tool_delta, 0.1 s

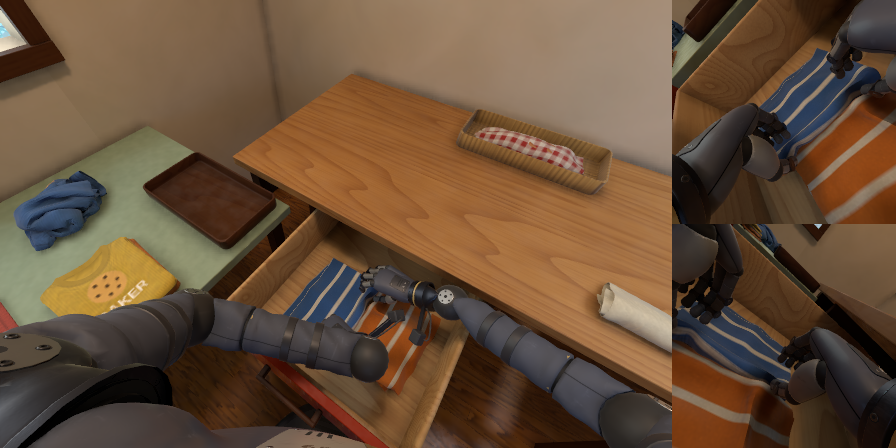R 94 729 333, -32 92 22, -76 -39 52, 28, tips 15 26 124, 21 68 125, 4 68 125, -13 69 121, -28 71 109. L 13 733 213, 9 100 0, 67 -6 -74, 28, tips 15 -25 124, 21 -68 125, 4 -69 125, -12 -68 121, -27 -70 109. Base. Head 15 52. Camera 1408, 0 79 62, 100 0 0

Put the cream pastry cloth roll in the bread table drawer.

R501503485500500500501t500500500i500500500m500500500r500500500l500500500 L502503485500500500501t500500500i500500500m500500500r500500500l500500500 B500500500
